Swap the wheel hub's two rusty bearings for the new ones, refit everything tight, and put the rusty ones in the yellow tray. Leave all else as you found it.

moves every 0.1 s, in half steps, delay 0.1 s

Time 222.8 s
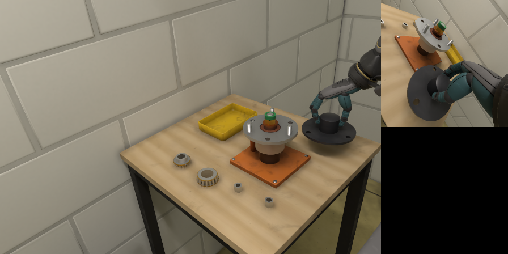C531 R575609420499600499415500552039t513513605i520565605m505565605e625520350

R503552508t501521495i499490498m500490497e507510543
R501528504t500507499i500496499m500496499e503506522
R498512501500502500500t500499500i500501500m500501500e499502510
Rt500499500
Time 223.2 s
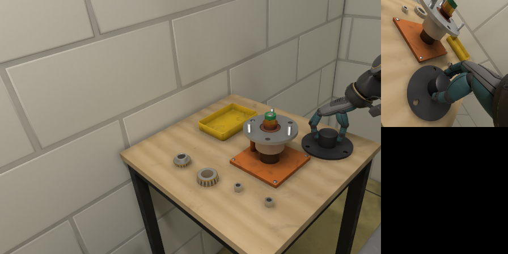C531 R576618421500600500415500553041t513512605i520565605m505566605e626521356

R500500500500500500500t500499500i500502500m500502500
Rt500498500i500503500m500503500
Rt500494500i500506500m500506500
Rt500489499i500511500m500511500
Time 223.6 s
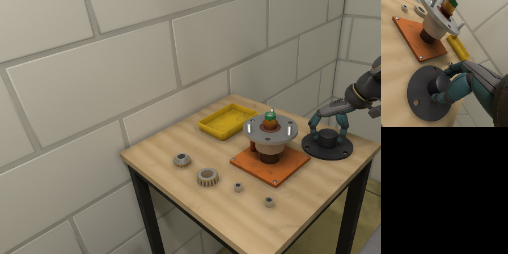C531 R576618421500600500415500553045t513510605i520568605m505568605e626521356

R498500501t500492499i500508500m500508500
Rt500495500
Rt500499500
R499488503
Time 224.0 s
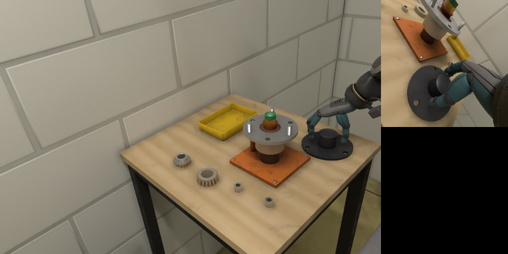C531 R576618421500600500415500553063t513501604i520577605m505577605e626521356

R499468503
R494442499500504500500t500506500i500493500m500494500
R485422496500508500500t500511500i500488500m500489500
R461410488500512500500t500513500i500488500m500488500
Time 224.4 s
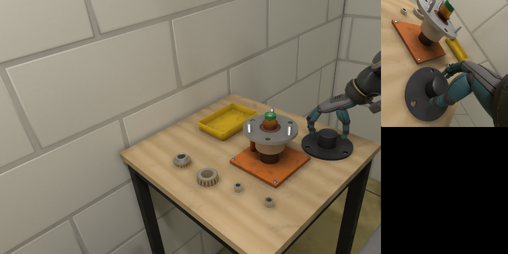C531 R575612421500600500416500554057t513504604i520574605m505574605e624519350

R430402482500516500500t500505500i499498500m500499500
R401398475500520500500t501513499i499495500m500495499
R386398470500520500500t500502500i500498500m500497500
R380402467498520501500t500505500i500496500
